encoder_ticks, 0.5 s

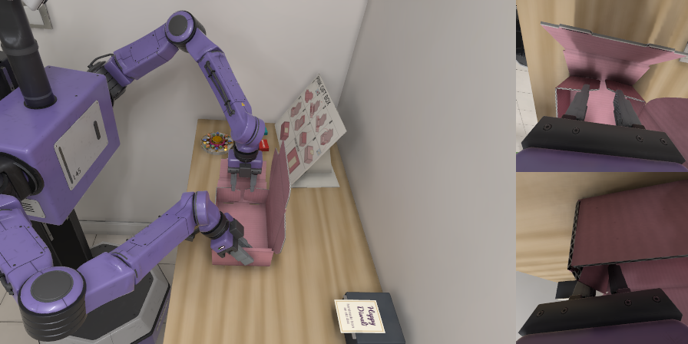R joints 91 40 79 109 -109 -77 91, 582 -101 41, 62 6 -78, -19 98 -7, 25. L joints 129 18 41 92 -28 -72 -12, 527 110 78, 0 0 -100, 98 19 1, 45. Torso joints 632. Base. Camera 623 -638 840, -6 73 -68, 98 16 10
3084,2503,2941,3290,810,1168,3078,25,3516,2248,2518,3092,1725,1225,1909,45,632,0,0,2048

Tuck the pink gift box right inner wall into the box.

3073,2479,2928,3271,794,1168,3095,22,3490,2272,2549,3088,1697,1199,1933,45,627,0,0,2047
